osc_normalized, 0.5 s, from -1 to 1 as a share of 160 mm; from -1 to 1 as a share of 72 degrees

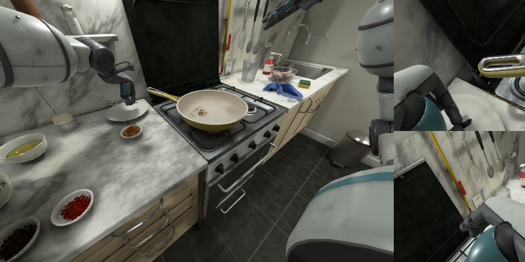R 555 -601 373, 64 51 -57, 58 -81 -6, 119, tips 21 -14 152, 30 130 154, 6 130 155. L 902 -155 57, -4 0 -100, -89 46 4, 0, tips 24 -46 133, 28 -67 135, 9 -55 83. Camera 245 -52 363, 61 -47 -64, -61 -79 0

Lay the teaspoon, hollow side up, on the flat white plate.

[-0.001, -0.001, 0.000, 0.000, 0.000, 0.000, -1.00, 0.000, 0.000, 0.000, 0.000, 0.000, 0.000, 0.000, 0.000, 0.000, 0.019, -0.003, -0.199, 0.035, -0.036, 0.023, 0.99, 0.000, 0.000, 0.000, 0.000, 0.000, 0.000, 0.000, 0.000, 0.000]
